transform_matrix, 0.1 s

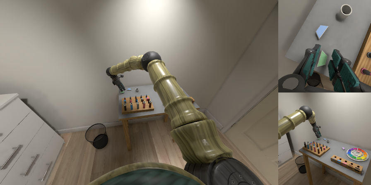R 957 -232 63, -5 -37 -93, -99 10 1, 32. Camera 128 -38 667, 71 -34 -62, -43 -90 0
matrix: -0.088 -0.995 -0.047 0.957 -0.924 0.099 -0.370 -0.232 0.373 0.010 -0.928 0.063; gripper: 0.032

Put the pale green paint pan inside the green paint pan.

matrix: -0.096 -0.994 -0.050 0.956 -0.923 0.108 -0.369 -0.233 0.373 0.011 -0.928 0.054
